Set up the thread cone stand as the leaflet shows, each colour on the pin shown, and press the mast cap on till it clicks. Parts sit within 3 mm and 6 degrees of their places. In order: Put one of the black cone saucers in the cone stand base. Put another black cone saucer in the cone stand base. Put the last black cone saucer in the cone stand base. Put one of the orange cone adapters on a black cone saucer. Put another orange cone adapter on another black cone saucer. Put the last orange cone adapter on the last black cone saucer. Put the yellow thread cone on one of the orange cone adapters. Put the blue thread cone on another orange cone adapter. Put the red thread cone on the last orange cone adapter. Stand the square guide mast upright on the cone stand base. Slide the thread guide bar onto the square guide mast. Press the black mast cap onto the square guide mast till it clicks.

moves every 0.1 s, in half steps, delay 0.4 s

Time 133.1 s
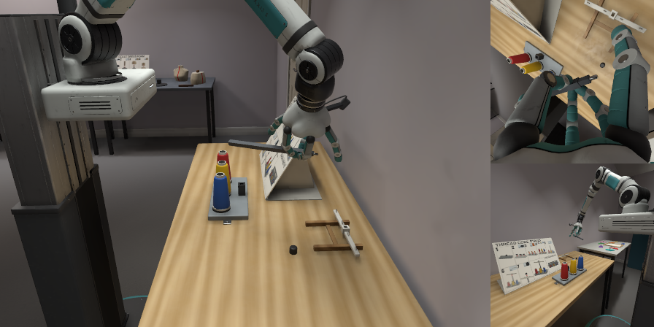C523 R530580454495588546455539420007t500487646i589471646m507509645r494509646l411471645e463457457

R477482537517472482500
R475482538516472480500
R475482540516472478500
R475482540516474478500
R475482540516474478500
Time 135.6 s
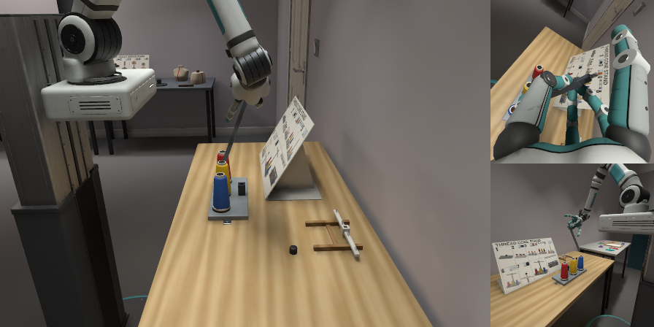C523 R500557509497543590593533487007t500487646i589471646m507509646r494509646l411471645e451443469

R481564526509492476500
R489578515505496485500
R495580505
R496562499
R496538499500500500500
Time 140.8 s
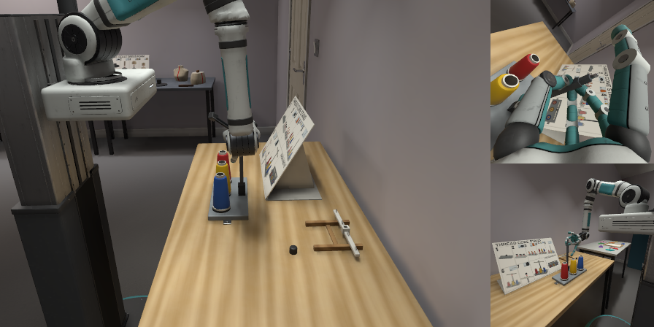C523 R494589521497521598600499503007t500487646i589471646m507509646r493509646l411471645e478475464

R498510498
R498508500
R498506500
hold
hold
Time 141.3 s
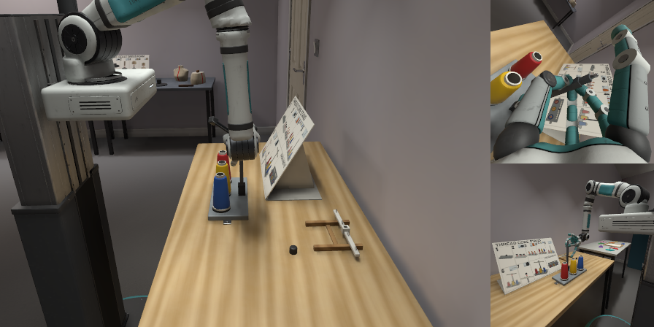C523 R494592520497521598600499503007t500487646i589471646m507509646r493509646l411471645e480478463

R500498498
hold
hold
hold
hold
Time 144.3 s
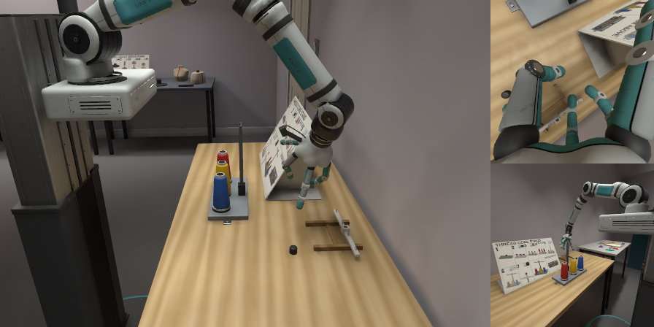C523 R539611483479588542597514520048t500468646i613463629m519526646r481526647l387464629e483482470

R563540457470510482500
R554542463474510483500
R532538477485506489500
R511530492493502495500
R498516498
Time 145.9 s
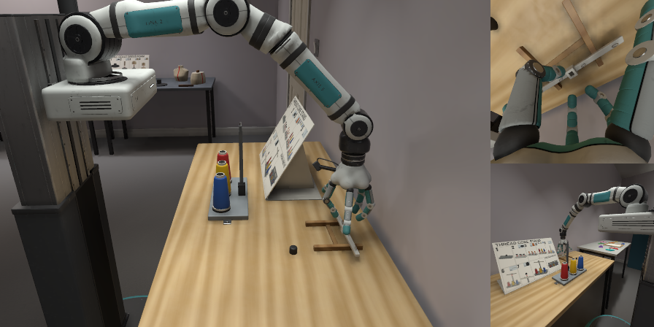C523 R567630465500600499600500503048t500468646i613463629m519526646r481526647l387464629e489502474

R497532496t500506500m496495500r505494499
R497540496t500509500m494492500r503496500
R498538498t500504500m497496500r502496500
R496534501t500505500m497496500r502496500
R498526500t500503500m498497500r503496500
Rt500503499i499500501m498497499r501498499
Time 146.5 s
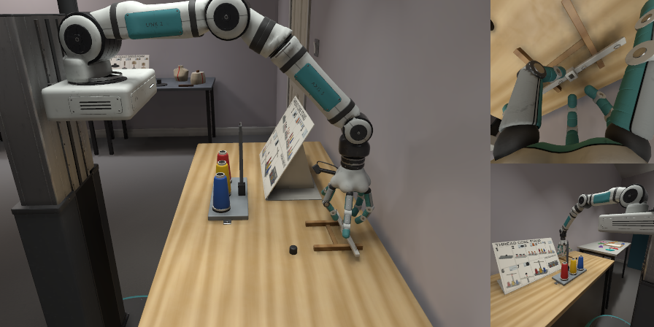C523 R567634464500600500600500504042t500471646i613463629m517524647r483524646l387464629e489505474

R498502498t500508497i496501504m495493497r504494497l502501502
Rt500501500i501500500m500499500r501500500l500500499
Rt500504499i498501501m498497499r503497499l501500501
Rt500502499i496501503m499498499l504501503
Ri494502505r502497499l506502505
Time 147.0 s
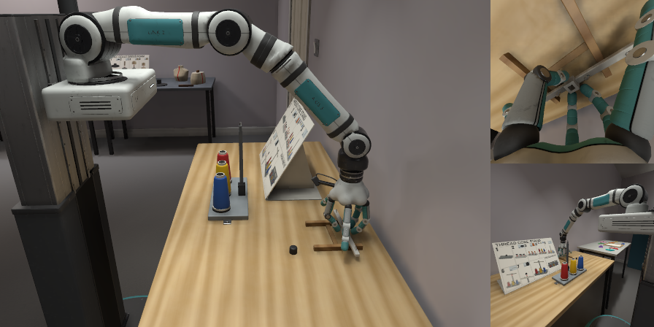C523 R567642464500600500600500504028t500478646i613463629m513518647r487518646l387464629e490512474

Ri496501503
R498500500t500501500m500499500r500499500l506502505
Ri502499498l506502505
Rt500500501i505499496r499500500
Ri506498495l502500501
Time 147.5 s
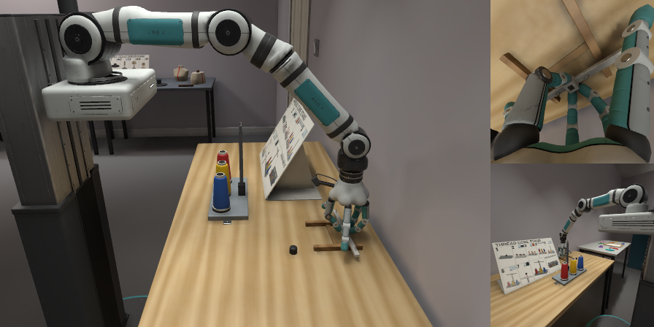C523 R567642464500600500600500503021t500482645i605466636m511515645r489516645l391465633e490512474

Ri507498495m500500501l498499498
Rt500504498i507498494m499498499r502498499l496499497
Rt500509495i504499496m496494497r505494497l499500499
Rt500514492i500500499m492489493r507490494l505502503
Ri498500501l506502504
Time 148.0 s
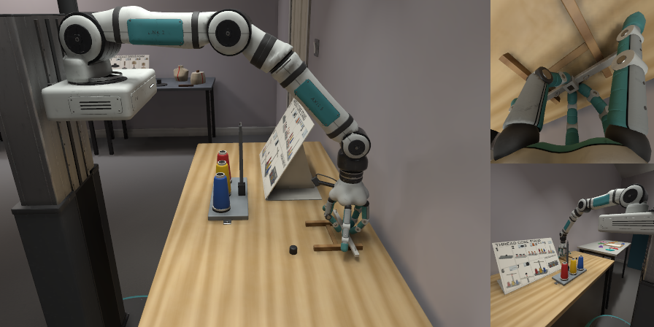C523 R567642464500600500600500504022t500481646i602467639m511515646r489516645l399467639e490512474

R498486498t500513493i498500501l507502504
R498466498l507502504
R500446498i501500499m495489494l507502504
R500432500r505491495l506502503
R498426500
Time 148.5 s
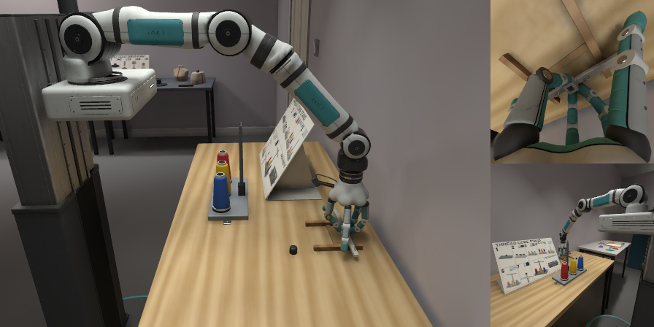C523 R567642464500600500600500504018t500483645i601467639m509514645r490514645l400468639e490512474

R498426498l503501502
R496426501
R491424504500502502500
R482424512501502504500
R468424523501502504500
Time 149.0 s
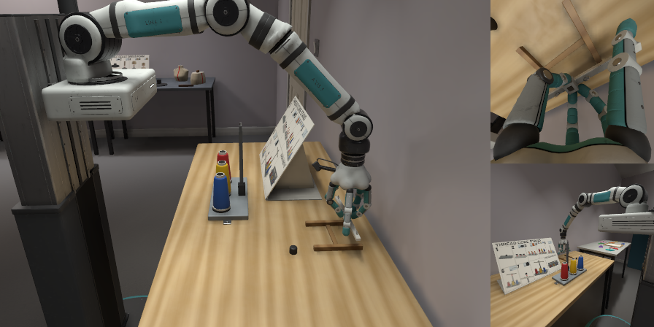C523 R567628464501600500600499503017t500483645i595469643m509514645r491514645l409470644e488500474

R452430536501504506500
R436440547501506506500t500513492m496489494l501500500
R425452556499506506500
R420456559499504506500
R418458561499504506500
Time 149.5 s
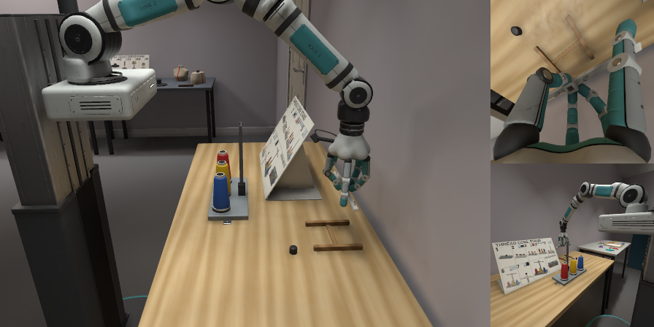C523 R563608467499600500600501502017t500483645i595469643m509514645r491514645l410471645e484482476

R418460561499504506500
R418460561
R418460561500502502500
R418460559
R418460559500500500500
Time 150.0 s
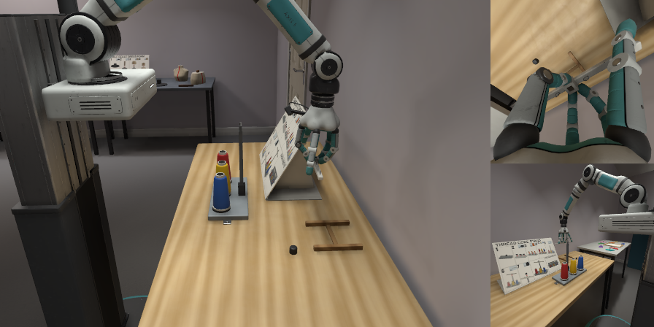C523 R544595482495600500600505497017t500483645i595469643m510514645r491514645l411471645e473462484

R418460559
R420458561500498498500m496489494r504491495
R420458559501496496500
R418460559501496496500
R420466557503496495500
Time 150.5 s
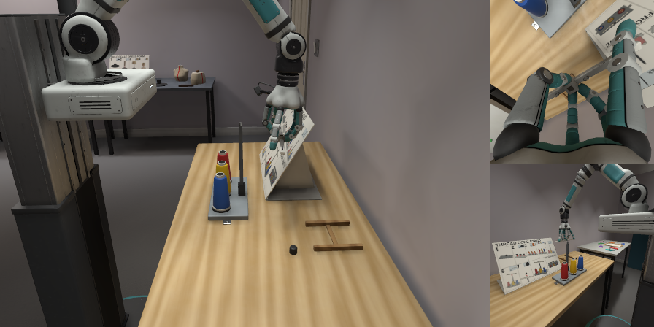C523 R522584499494600499600506496017t500483645i595469643m510514645r491514645l411471645e458446492

R427476551503494495500
R446492537503494495500
R473510518
R493514504
R500508498
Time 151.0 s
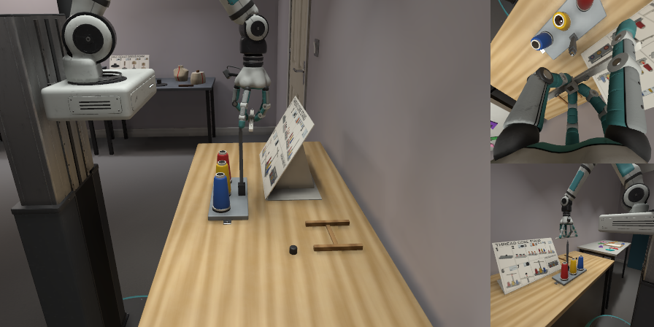C523 R501574516498600499600502499017t500483645i595469643m510514645r491514645l411471645e438434496

hold
R498498498t500514492m497488494r503490495
hold
R498502498
R500506498
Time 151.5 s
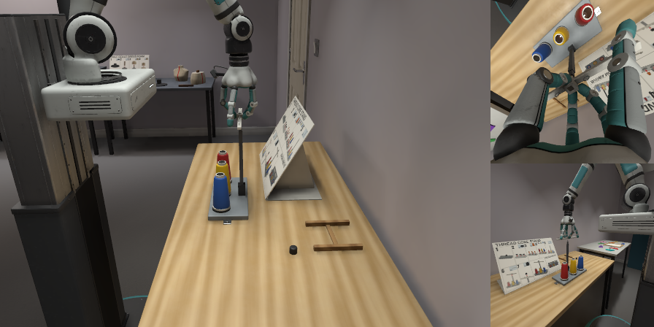C523 R494575522500600500600500501017t500483645i595469643m510514645r491514645l411471645e434433498

R500508500
R500508500
R498508498500498498500
R497508496
R497508496
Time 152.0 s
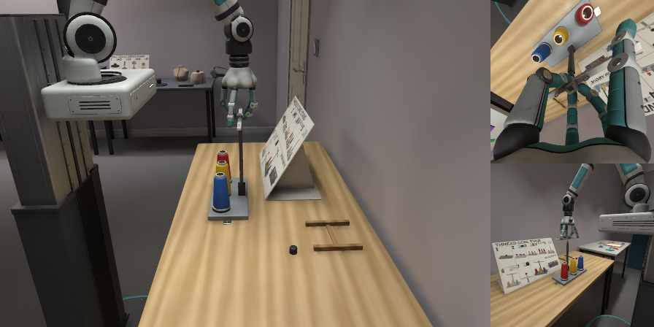C523 R494576522500600500600500502017t500483645i595469643m510513645r490514645l411471645e435433498

R500508498
R498508498
R498508498
R498508498
R498508498
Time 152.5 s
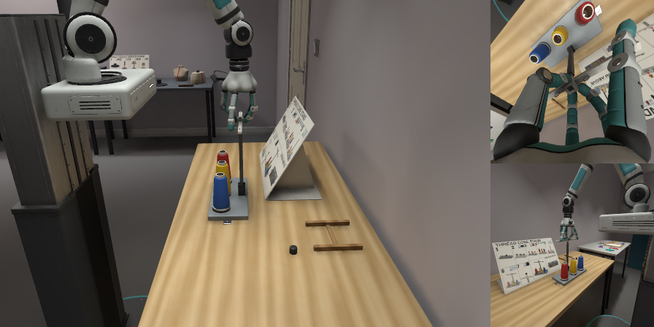C523 R494579522501600500600499502017t500483645i595469643m510513645r490514645l411471645e437434499

R497508496
R497510496
R498510498
R498508498
R500508498
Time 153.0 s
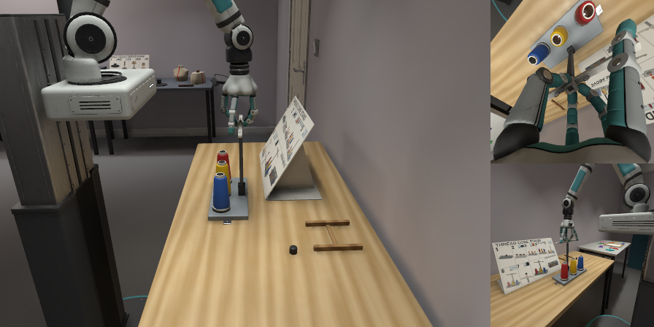C523 R494582522501600500600499502017t500483645i595469643m510513645r490514645l411471645e439436500

R499508496m496490495r504491496
R498506498
hold
hold
R497502496
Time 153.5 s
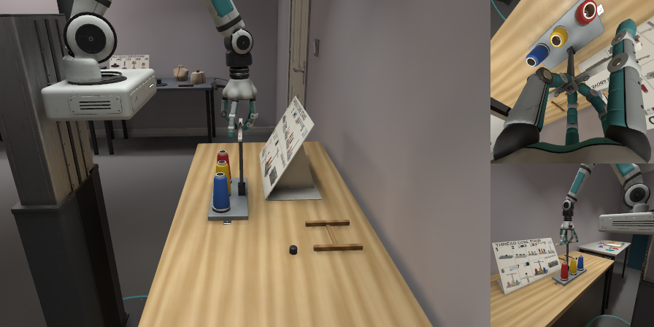C523 R494585522501600500600499502017t500483645i595469643m510513645r490514645l411471645e441437501

hold
Rt500507496i502499499m498494497r502495498
Rt500501500i501500500m500499500r500499500
R497500496t500499500m500501500r500501500
Rm501501500r499501500
R497488496t500499500
R498464498i502499499m502501500r499501500l498500499
R507444493t500495500i505498497m504505500r496504500l494498497
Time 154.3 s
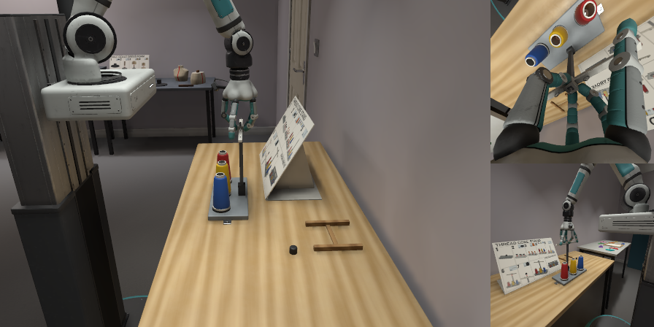C523 R494585522501600500600499502019t500482646i595469643m510514646r490514645l411471645e441437501

R516434480500502500500t500489500i510497493m506508500r494508500l486495492
R536450464i513496490m506509501r493508501l484495490
R558482446500502500500t500493501r495506501l485495490
R568512433500502502500i507497494r497504501l489497491
R567530426500504502500i505498496l493498494
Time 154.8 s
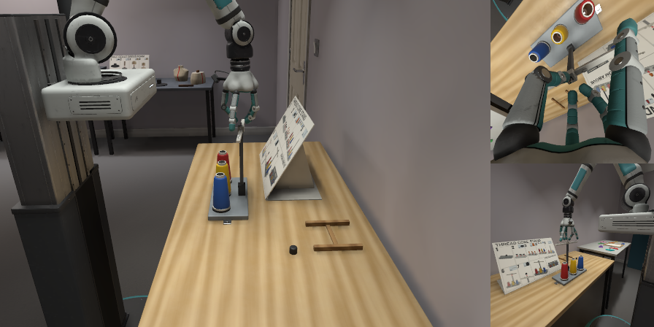C523 R495577521501600500600499502026t500479646i597469642m513517646r488517645l408470644e437434499

R562538420l496499497
R555540416498502498500i509497492
R548542413498504498500i506498494
R544544412i504499496
R539544409500502498500
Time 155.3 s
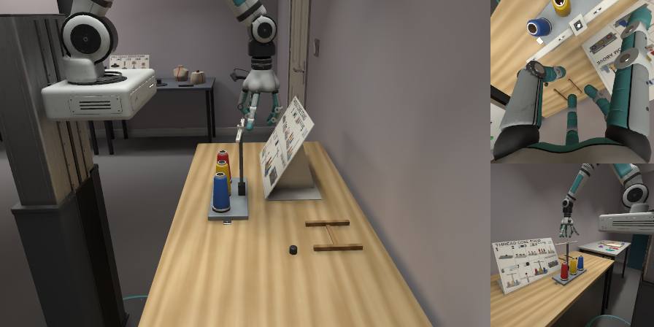C523 R511577505500600501600500500045t500469647i605466636m518525647r482525646l391465633e443437493

R533544408500502498500
R524546405500504498500i501500499
R520548404
R516550407498502498500
R509554413498502500500
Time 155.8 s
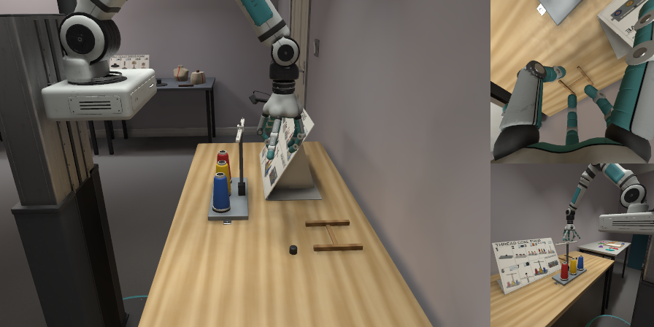C523 R524589481500600501600500497045t500469647i612464630m518525647r482525646l388464630e458446484

R505562422
R501570433500502498500
R500578449
R497582466498502498500
R498584482
